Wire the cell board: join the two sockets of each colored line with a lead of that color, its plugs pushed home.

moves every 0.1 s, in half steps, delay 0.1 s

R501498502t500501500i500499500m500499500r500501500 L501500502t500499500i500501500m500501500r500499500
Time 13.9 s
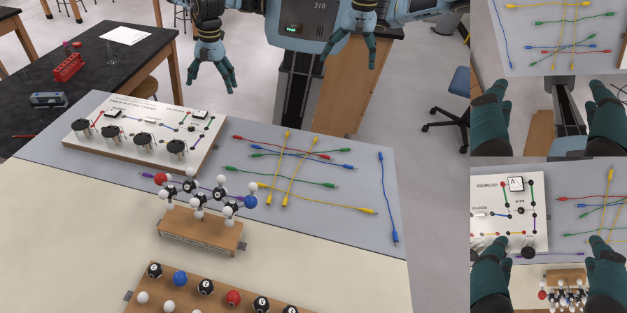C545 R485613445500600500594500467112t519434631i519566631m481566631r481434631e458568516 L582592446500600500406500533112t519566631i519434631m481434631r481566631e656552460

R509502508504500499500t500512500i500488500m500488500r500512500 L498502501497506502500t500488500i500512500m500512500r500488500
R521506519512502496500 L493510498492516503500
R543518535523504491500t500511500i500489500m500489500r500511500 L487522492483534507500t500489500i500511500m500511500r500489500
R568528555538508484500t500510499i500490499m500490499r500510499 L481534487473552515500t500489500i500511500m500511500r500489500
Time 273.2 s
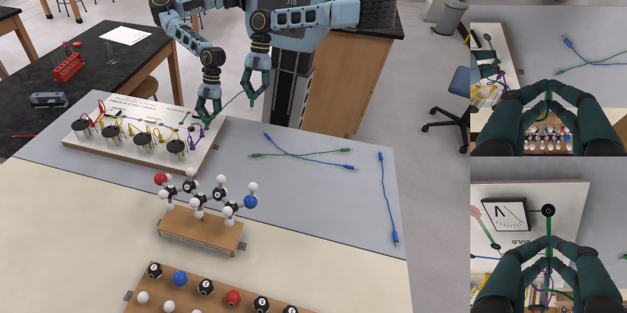C545 R478666471489595470595502470000t519496631i519507631m481508631r481492631e435594543 L518632461491595470596500471000t519506630i519495631m481491632r481508631e591561447

R500508503t500506496i500488494m500486493r500514493
R500504503t500495499i500501498m500499497r500501497
R501500502t500487500i500510500m500508499r500491499
R501498502t500488501i500511501m500510500r500489500
R501494502t500491501i500510501m500510501r500489501
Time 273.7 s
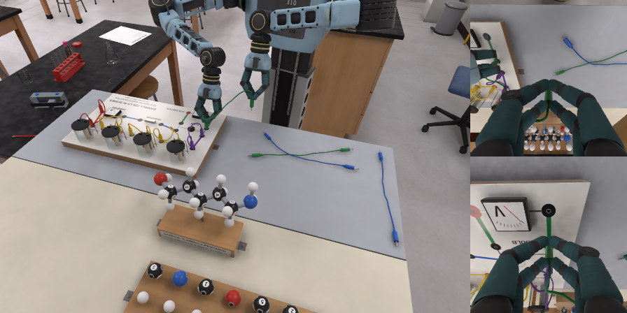C545 R478666471489595471595502470001t519491630i519508630m481510630r481490630e435594543 L518632460491595471596500471000t519506630i519495631m481491632r481508631e591561447

R502488506r500494501
R506482511m500502500r500499500
R508466521m500499500
R508448531r500501500 L498500504
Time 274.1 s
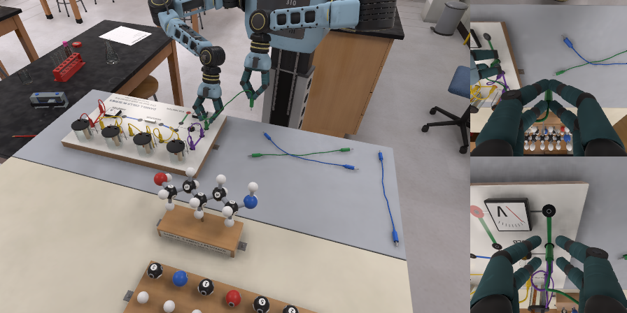C545 R478665471489595472595502470019t519482631i519518631m481519631r481481631e435594543 L518632460491595471596500471000t519506630i519495631m481491632r481508631e591561447

R503428545 L486506515
R490416557 L469514528
R460414567 L446524548
R430418577 L426534562
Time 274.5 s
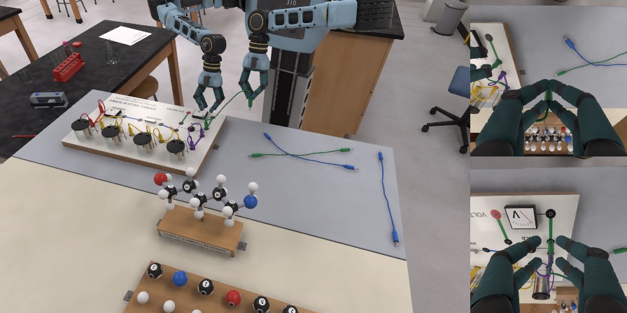C545 R478655477489595471595502470020t519482631i519518631m481518631r481482631e432590548 L516633462491595471596500471000t519506630i519495631m481491631r481508631e588561448

R400424581500500500500 L412540572
R382430587499500498500 L405544580
R375434587 L402544582500502503500
R377436583499500498500 L404546583
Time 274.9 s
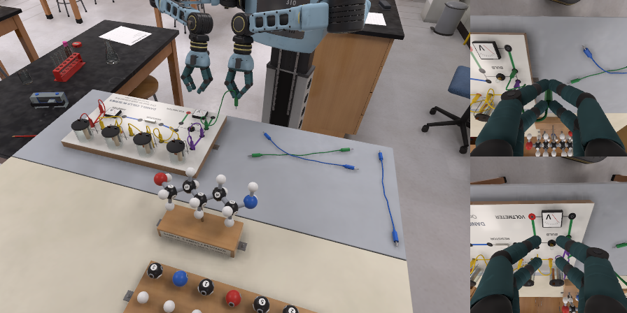C545 R464643489490595471595501470020t519482631i519518631m481518631r481482631e429585569 L503639472492595470596499471000t519506630i519495631m481492631r481508631e572565452

R395446570 L410548576
R419458555 L421552568
R447472536 L439558552
L460560534
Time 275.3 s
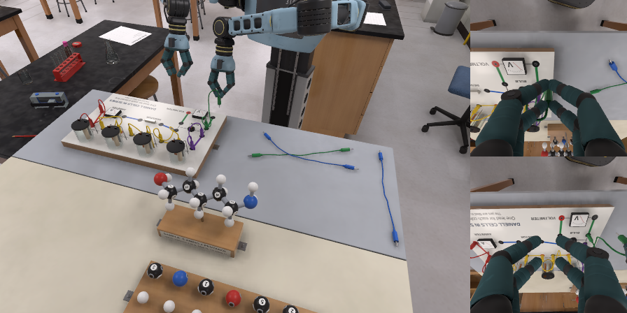C545 R447634501491595470595500470020t519482631i519518631m481518631r481482631e433584591 L488646484492595470595499470000t519506630i519495631m481492631r481508631e555571462

L479554518
R500496503 L492542509
R501498502
L502512503
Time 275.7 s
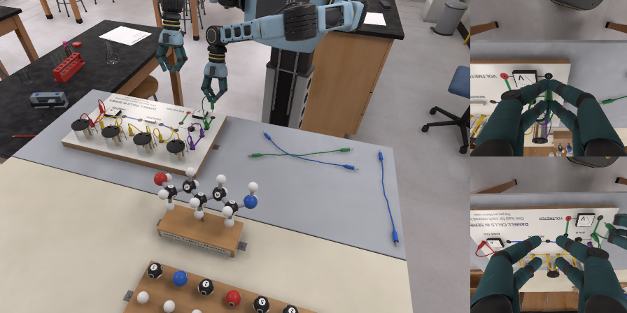C545 R443632503491595471595500470020t519482631i519518631m481518631r481482631e435584594 L483655488491595470595500470000t519506630i519495631m481492631r481508631e549577467

hold
hold
hold
hold
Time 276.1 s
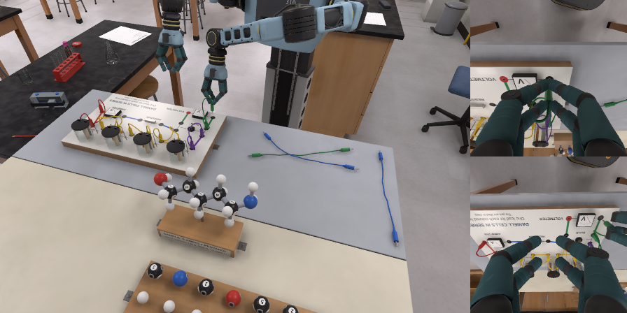C545 R443632503491595471595500470020t519482631i519518631m481518631r481482631e435584594 L483657489490595470595500470000t519506630i519495631m481492631r481508631e549578467

hold
hold
R506498501 L504498499
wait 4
L503506498503500500500
L502514496506500498500
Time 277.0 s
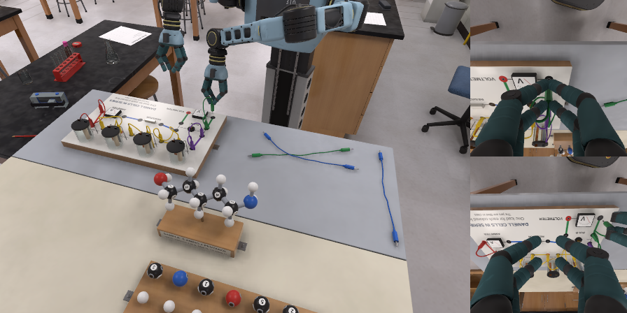C545 R443632503491595471595500470020t519482631i519518631m481518631r481482631e435584594 L483657488490595470595500470000t519506630i519495631m481492631r481508631e549577467

L502520496
L503518498
L503516500
L503514500
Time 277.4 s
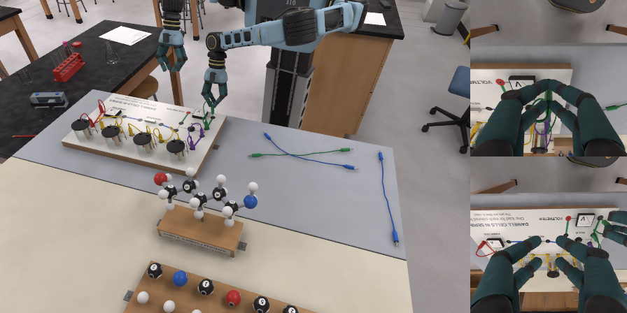C545 R443632503491595471595500470020t519482631i519518631m481518631r481482631e435584594 L483660488492596473595500470000t519506630i519495631m481492631r481508631e550579466

L504516502
L504518502
L503522500
L503524500
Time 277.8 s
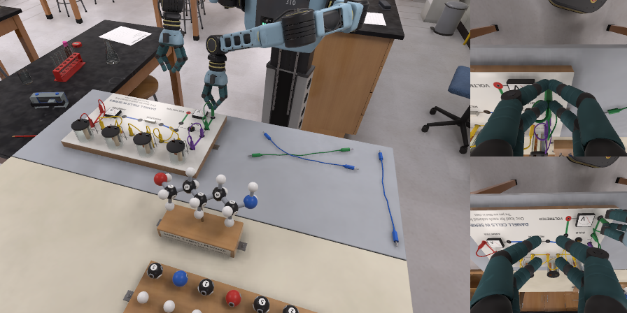C545 R443632503491595471595500470020t519482631i519518631m481518631r481482631e435584594 L483662488491596473595500470000t519506630i519495631m481492631r481508631e549581466

L503524500
L503522500
L503522500m500521489
L502520499
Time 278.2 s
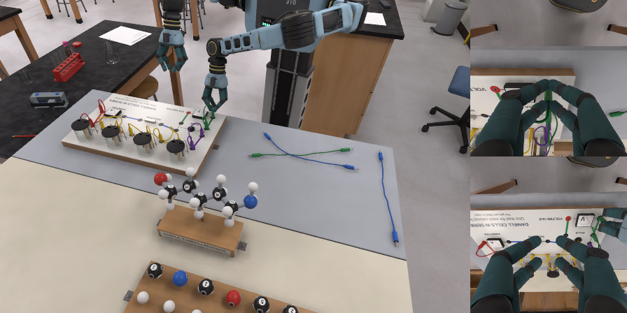C545 R443632503491595471595500470020t519482631i519518631m481518631r481482631e435584594 L483665488491596472595500470000t519506630i519495631m481492631r481508631e549582467

L503518500
hold
hold
L503512500r500480490
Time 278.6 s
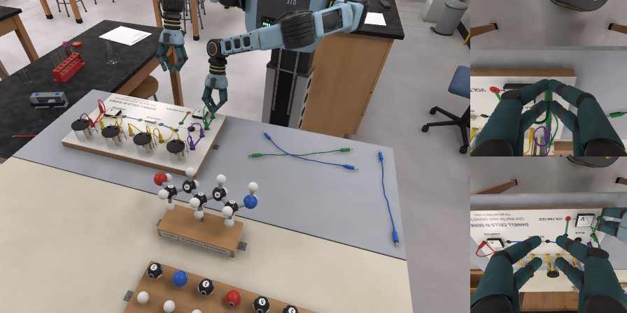C545 R443632503491595471595500470020t519482631i519518631m481518631r481482631e434584594 L483666488491595471595500470000t519506630i519495631m481492631r481508631e548583467

L503508500t500494496i500512493m500514493r500486493
L503502500t500504499i500498498m500501498r500499498
L503498500t500511501i500488500m500491500r500509500
L503496500t500511501i500487501m500490501r500510501
L504494502m500489501r500510501
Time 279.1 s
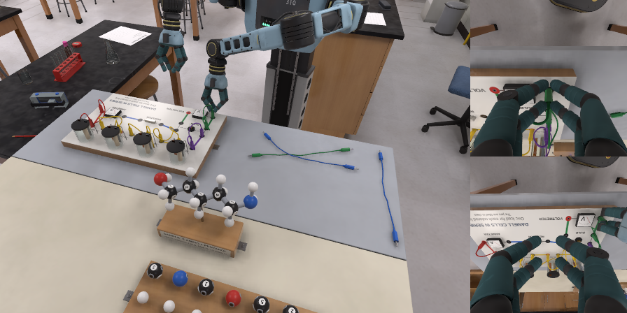C545 R443632503491595471595500470020t519482631i519518631m481518631r481482631e434584594 L483666488491596472595500470006t519512630i519490630m481488630r481512630e548583467

L505486506m500494500r500506500
R506498501t500498500i500502500m500502500r500498500 L508478514t500503500i500496500m500496500r500504500
R506498498502502499500 L511458524m500499500
R512498493506504498500 L517438533503498500500t500502500r500501500
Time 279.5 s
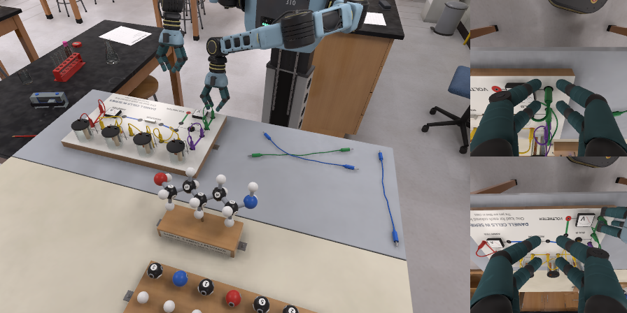C545 R443632503491595471595500470021t519481631i519519631m481518631r481481631e435584594 L483664489491596473595500470021t519519631i519481631m481480631r481520631e549582467

R528498477520510493500 L530416527509492498500
R549500459537520486500 L547406513516484495500
R573500434555528477500e471476315 L573410478534474492500
R592500415569536469500e490474277 L596422442552466489500
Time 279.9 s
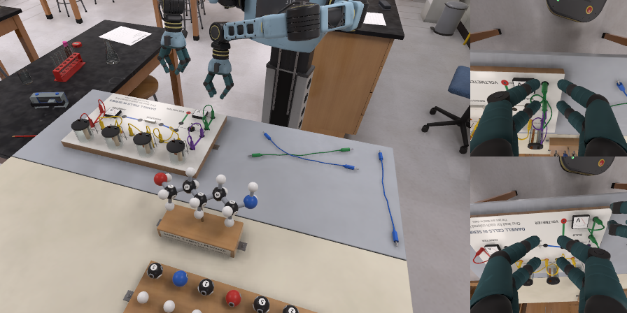C545 R448632500494598483593499464024t519480631i519520631m481520631r481480631e432583585 L488651493493597478597501475024t519520631i519480631m481480631r481520631e551576465

R603500404578540460500e516480269 L618444411569460489500
R610500399578542455500e543498282 L632462393583458491500
R610502399576544449500 L641476384591458495500
R605504400571546445500 L642482383594460500500
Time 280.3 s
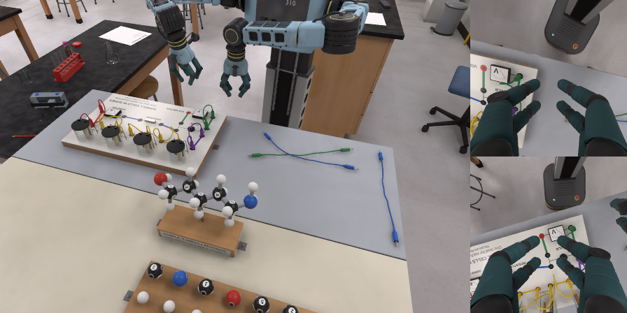C545 R463633485517596523583499444024t519480631i519520631m481520631r481480631e432580550 L506642480499599514600501496024t519520631i519480631m481480631r481520631e573576449

R597506406558550445500 L639488388589458506500e699620483
R592510412546554448500 L634492392580454511500e677668521
R588512418534566452500 L640498387567444513500e670666551
R588514420525578457500 L651504381557430513500e668626573
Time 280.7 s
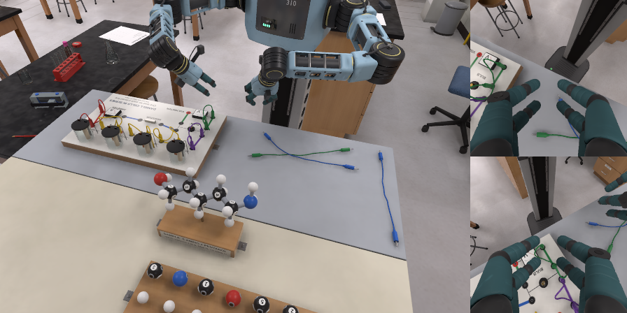C545 R479633471552574543564500423024t519480631i519520631m481520631r481480631e444586526 L526639464487581556598503519024t519520631i519480631m481480631r481520631e606593443

R586516422516588461500 L658506381547418517500e668580587
R586516422512594462500 L659506385541410519500e660552599
R586516424507598462500 L654504392534410522500e637542605
R584516426502600462500 L646504398528414521500e608538607
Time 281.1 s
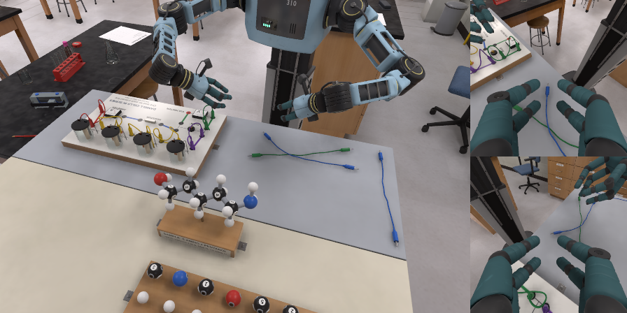C545 R495636457581556519523500403024t519480631i519520631m481520631r481480631e447594523 L549639445452561563580502560024t519520631i519480631m481480631r481520631e633611456

R581516428497600462500 L623502417520428520500e576532590
R577514433491596464500e477568567 L592502440513446515500e548526569
R564510445490582470500 L558502465509466508500e525518541
R548506460491564477500 L531502482
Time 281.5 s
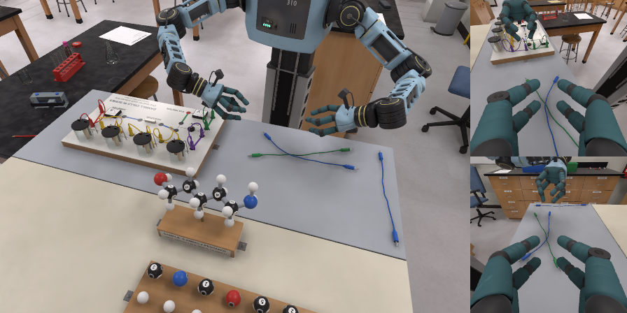C545 R509638444588540474472500404024t519480631i519520631m481520631r481480631e443603532 L566639432425548545552501585024t519520631i519480631m481480631r481520631e648616471

R528502477491542484500
L504502499500498500500
R503498498495512496500
hold
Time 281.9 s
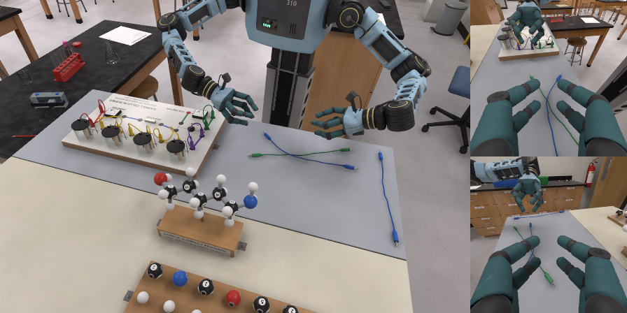C545 R514639440583531453451500413024t519480631i519520631m481520631r481480631e442609536 L569639430422547542548500588024t519520631i519480631m481480631r481520631e649617473

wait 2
L500498503
hold
R498500504 L498498504
R495500504 L495498506
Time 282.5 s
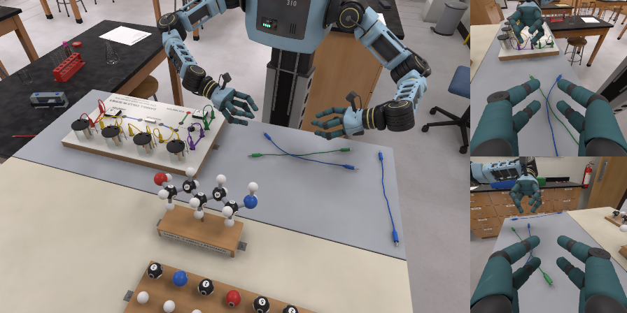C545 R514639439582530452449500414024t519480631i519520631m481520631r481480631e442610537 L569639430422547542548500588024t519520631i519480631m481480631r481520631e649617473

hold
hold
L498498504
hold
hold
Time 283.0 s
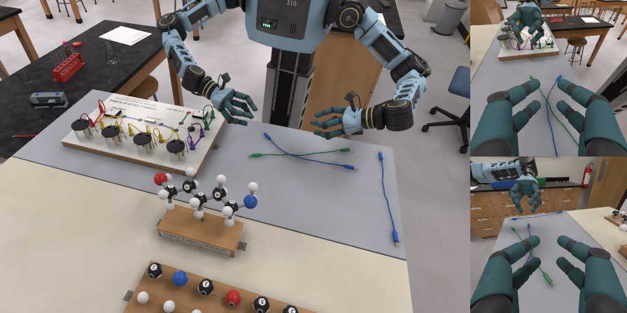C545 R513639439582530452449500414024t519480631i519520631m481520631r481480631e442610537 L568639430422547542548500588024t519520631i519480631m481480631r481520631e649617473

B499502501
B498510505
B495521510
B491532516
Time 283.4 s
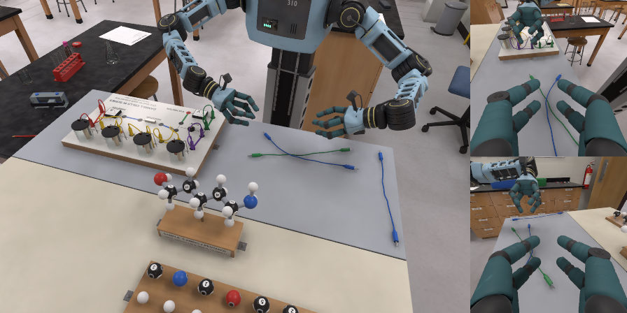C545 R516639439583530453450500413024t519480631i519520631m481520631r481480631e444610536 L571639430422547541547500588024t519520631i519480631m481480631r481520631e651617474

B488542521
R511498502 B486550525
B485555528
B484558529
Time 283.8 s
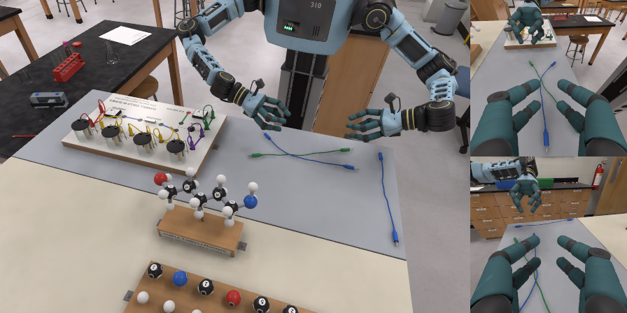C545 R544639432586530458456500410024t519480631i519520631m481520631r481480631e462610526 L599639426420547536541500591024t519520631i519480631m481480631r481520631e673617475

B484558529
B485555528
B487550525
B488543521
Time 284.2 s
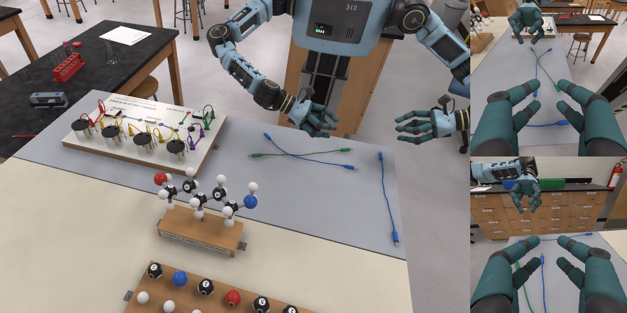C545 R580639425589531466464500407024t519480631i519520631m481520631r481480631e490610512 L635639425417547529533500594024t519520631i519480631m481480631r481520631e704617480

B491533517
B494522512
B497511506
hold
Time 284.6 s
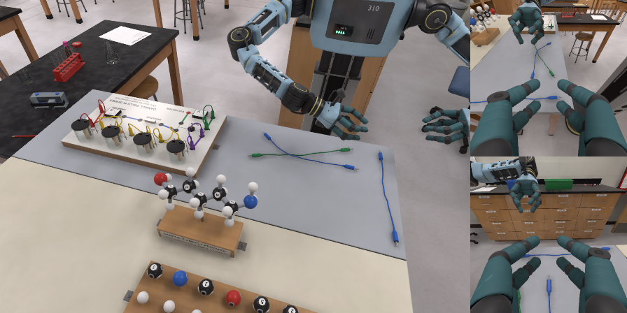C545 R599639423590531470468500405024t519480631i519520631m481520631r481480631e507610505 L654639425415547525529500596024t519520631i519480631m481480631r481520631e723617484

hold
hold
hold
hold
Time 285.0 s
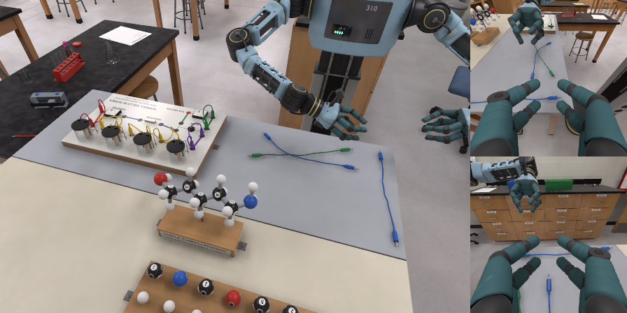C545 R597639424590530470468500405024t519480631i519520631m481520631r481480631e508610505 L653639425416547525529500596024t519520631i519480631m481480631r481520631e724617484

hold
hold
hold
R495518504
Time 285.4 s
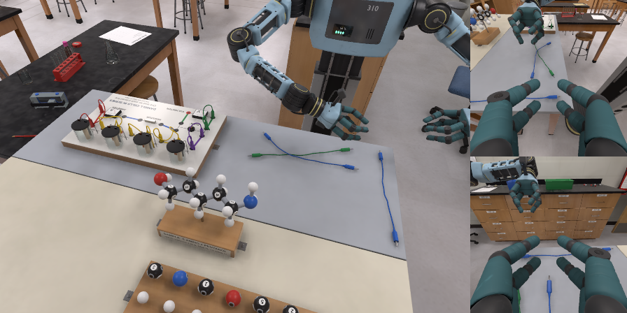C545 R598639423590531470468500405024t519480631i519520631m481520631r481480631e508610504 L654639425415547525529500596024t519520631i519480631m481480631r481520631e724617484

R494540502
R490576503
R485606503500502500500
R485622503
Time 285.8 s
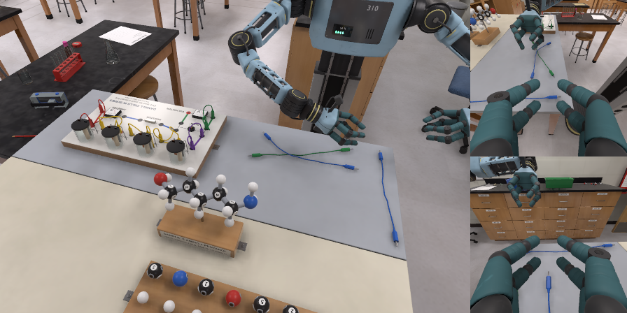C545 R597646423590530470468500405024t519480631i519520631m481520631r481480631e509613505 L654639425415547525529500596024t519520631i519480631m481480631r481520631e724617484

R487620502e538556507
R490596503
R495568504
R498538504
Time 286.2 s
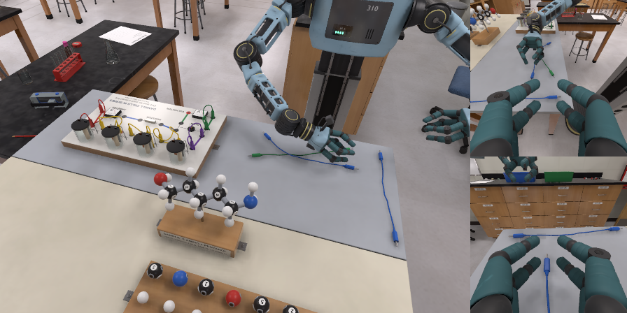C545 R595664423590530469468500405024t519480631i519520631m481520631r481480631e515622507 L654639425415547525529500596024t519520631i519480631m481480631r481520631e724617484

hold
hold
hold
hold
hold
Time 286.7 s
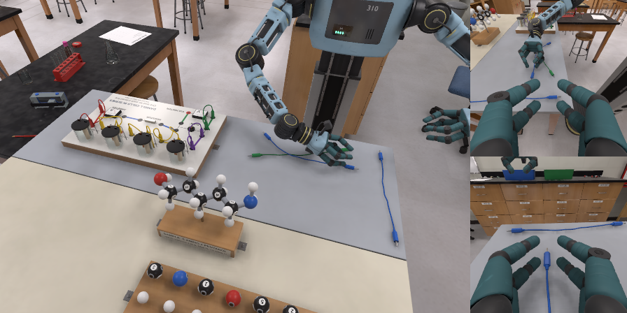C545 R595667423590530469468500405024t519480631i519520631m481520631r481480631e517624507 L654639425415547525529500596024t519520631i519480631m481480631r481520631e724617484

R504508505t500505500i500495500m500496500r500505500
R506518505501500502500
R509530506m500496500
R506536505t500502499i500497499r500503499
R504534505500498500500t500506498i500491497m500491497r500509497
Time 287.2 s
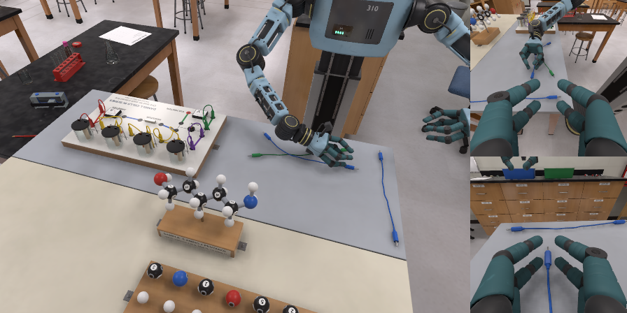C545 R596670424590531469468500405015t519485631i519516631m481517631r481484631e518625507 L654639425415547525529500596024t519520631i519480631m481480631r481520631e724617484

R501526504t500502499i500497499m500497499r500503499e524520502
R500514503t500506498i500491497m500492497r500509497e517516503
Rt500497502i500504502m500503502r500496502
Rt500497502i500504502r500496502
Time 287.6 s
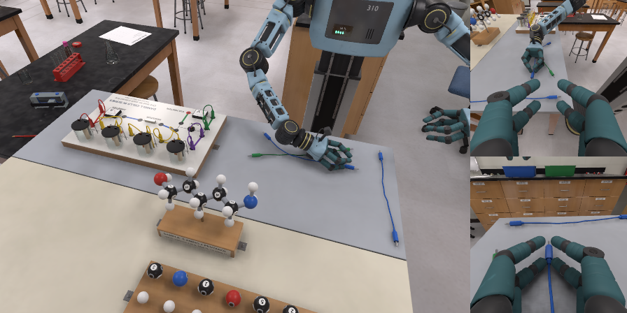C545 R597674424590531470468500405006t519489630i519511629m481511629r481489629e521628507 L654639425415547525529500596024t519520631i519480631m481480631r481520631e724617484

Rt500501501i500500502m500505502
Rt500505500
Ri500496500
Rt500505500i500495500
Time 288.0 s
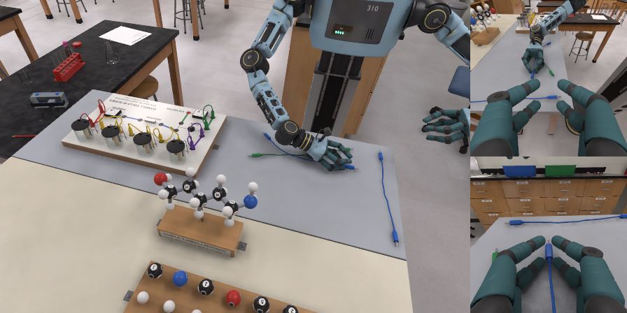C545 R597675424590531470468500405006t519489631i519511631m481514631r481486631e521629507 L654639425415547525529500596024t519520631i519480631m481480631r481520631e724617484

Rt500505500
Ri500496500
Rt500502499i500497499m500496499r500504499
Rt500503498i500494497m500494498r500506498
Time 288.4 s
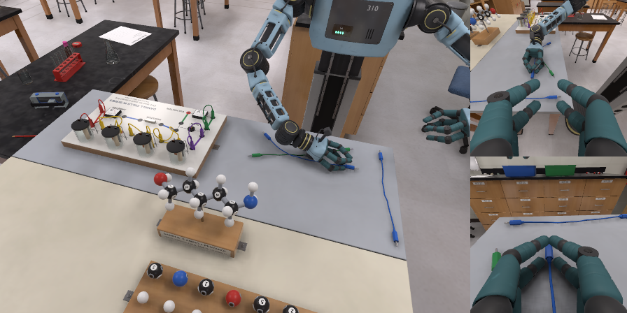C545 R597675424590531470468500405000t519494631i519508631m481515631r481486631e521629507 L654639425415547525529500596024t519520631i519480631m481480631r481520631e724617484

Rr500506498
Ri500495498
hold
hold
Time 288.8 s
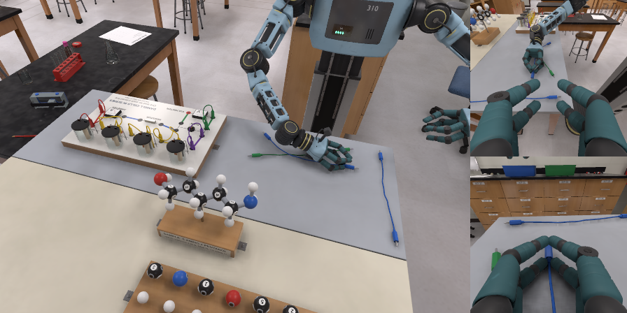C545 R597675424590531470468500405000t519494631i519507631m481511630r481491630e521629507 L654639425415547525529500596024t519520631i519480631m481480631r481520631e724617484

R500490503m500498500
R502480506
R513460518
R527442537501502502500
R548438562501502504500
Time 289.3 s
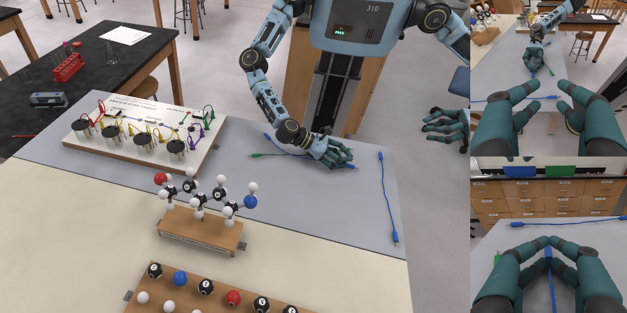C545 R598672425590531470468500405000t519494631i519507631m481510630r481491630e520628507 L654639425415547525529500596024t519520631i519480631m481480631r481520631e724617484

R569444583502502506500t500502499i500496498e451458511
R582460598503500508500
R593476606503500508500
R595488609503498508500
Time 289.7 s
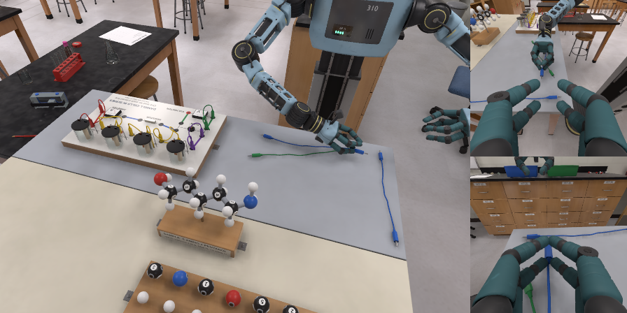C545 R607664435588535469467500406000t519494631i519507631m481510630r481491630e512622509 L654639425415547525529500596024t519520631i519480631m481480631r481520631e724617484

R597492608503496508500
R583492603504488512500 L495498504
R563492595507478520500 L489500506
R529494583509462536500 L465504513501498502500
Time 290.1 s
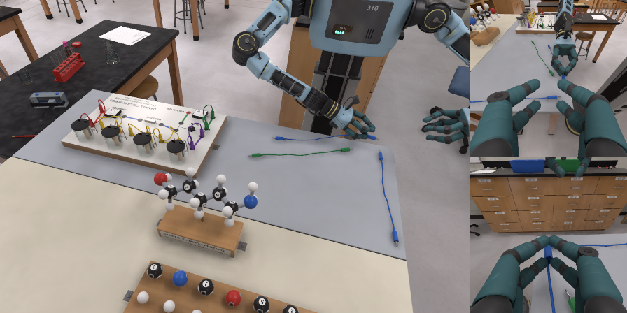C545 R623662452587539471469500405000t519494631i519507631m481510630r481491630e512610500 L653639425415547525529500596024t519520631i519480631m481480631r481520631e724617484

R503492572508446548500e545376440 L434508521501498504500
R482488563505432558500e539394459 L395514533501496504500
R472486563501422562500t500502499e543412468 L362518542500496507500
R466486565496418562500e555418470 L342522549502494509500
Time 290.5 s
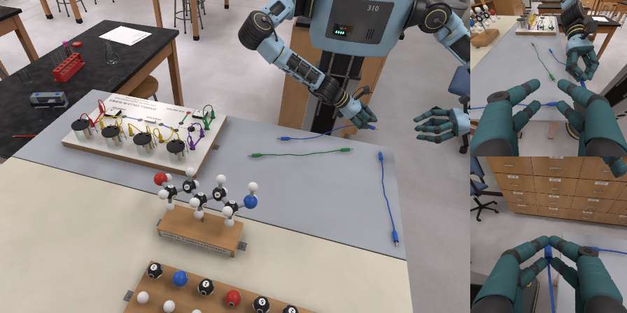C545 R626661464581558493493499400000t519494631i519507631m481510630r481491630e519589489 L645640428415546525528500596024t519520631i519480631m481480631r481520631e722620484

R463490567489414560500 L334522551502494509500
R459494572483412557500 L330522553502492509500
R454496576478410554500 L330522553502492509500
R447500579471410549500i500497498 L329522554502492509500
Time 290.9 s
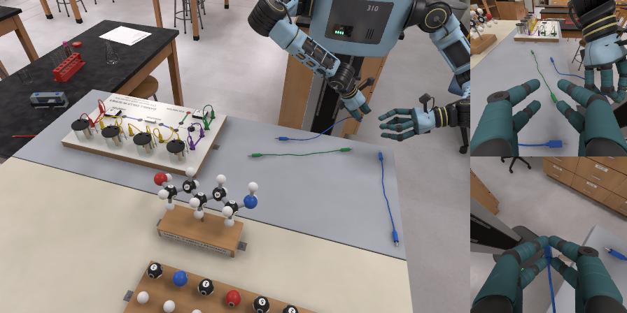C545 R620661475554582520537499407000t519494631i519507631m481510630r481491630e527576484 L620644435412542523525500597024t519520631i519480631m481480631r481520631e714628483

R441500578468410544500e561428495 L327522555502494509500
R432502570464408536500e551432502 L327522555500494510500
R423502561466404528500e534436510 L326524554500494510500
R412500550467402519500e513444518 L329524554502492509500
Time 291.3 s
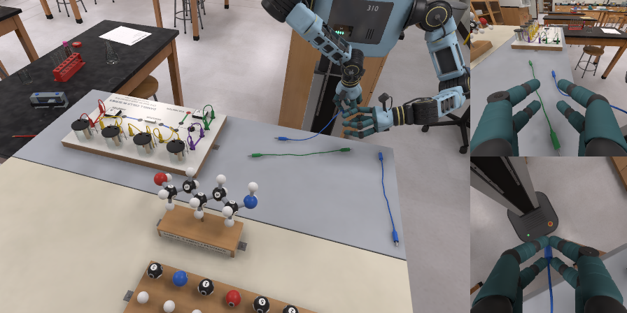C545 R610661487521595523576499435000t519494630i519507630m481510630r481491630e537565483 L593648442410537521522499598024t519520631i519480631m481480631r481520631e701637480

R406500542469402515500 L332526552502492509500
R412498532472410509500 L351536547500494507500
R425498526476424505500 L378548540499496506500
R449498518484446502500 L419564528500496503500
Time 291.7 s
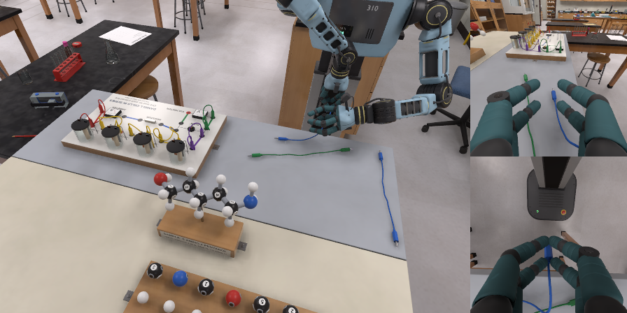C545 R596662493503599511598499482000t519494630i519507630m481510630r481491630e537556487 L567653450407533518519499598024t519520631i519480631m481480631r481520631e683644479

R469498513490466503500 L453574517
Rr500502500 L480570510
L494556505
L500534503
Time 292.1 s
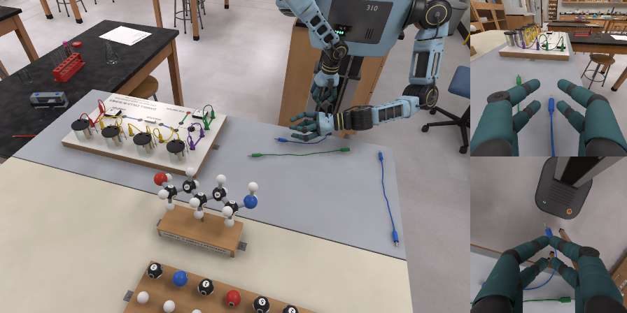C545 R589661495500600504600500506000t519494630i519507630m481509630r481492629e535553489 L556663453407531517518500598024t519520631i519480631m481480631r481520631e674646482

Rt500500501i500499501m500498502r500501502
Rr500501502
Ri500498501m500497501r500502501
Rt500501499i500500499m500499499r500501499
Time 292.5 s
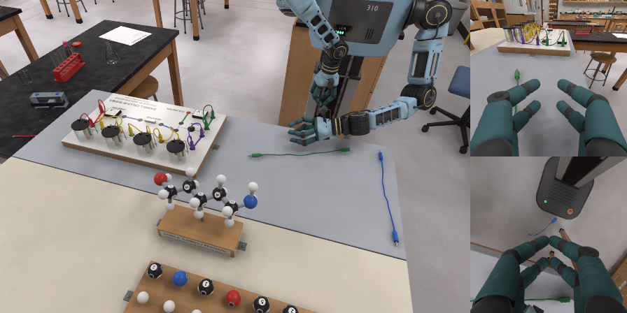C545 R588661495499600503600500507000t519493631i519508631m481508631r481493631e535553489 L556667453406531517517500598024t519520631i519480631m481480631r481520631e673647483

Rt500506497i500492496m500491496r500509496
Rt500511494i500484492m500484492r500515492
Rr500515493
Rt500503499i500495498m500496498r500504498 L501500502
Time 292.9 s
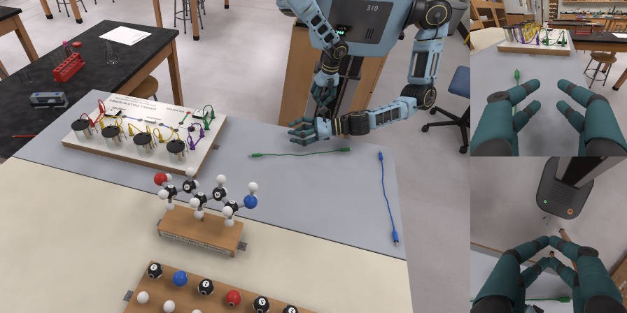C545 R588661495499600503600500507000t519495630i519507631m481506631r481494630e535553489 L556667453407531517517500598024t519520631i519480631m481480631r481520631e673647483

R501500502t500502500i500497499m500497499r500503499 L503500500
Rt500501499i500497498m500497498
Rt500502499m500497498
Rr500503498
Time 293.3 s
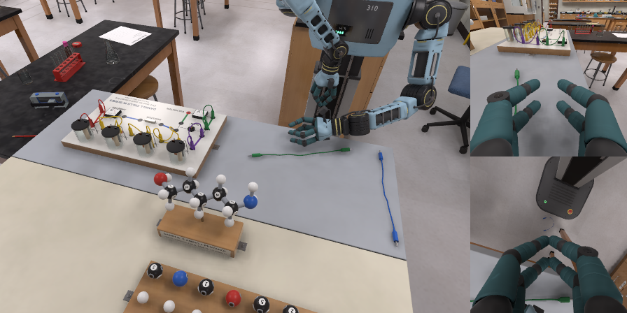C545 R589662495499600503600500507000t519494631i519507631m481507631r481494631e535553489 L556668453407531516517500598024t519520631i519480631m481480631r481520631e674647483

hold
hold
R488490491t500500499i500498499m500498499r500501499 L500488503e498502504
R471476477t500494500i500505500m500505500r500495500 L500476503
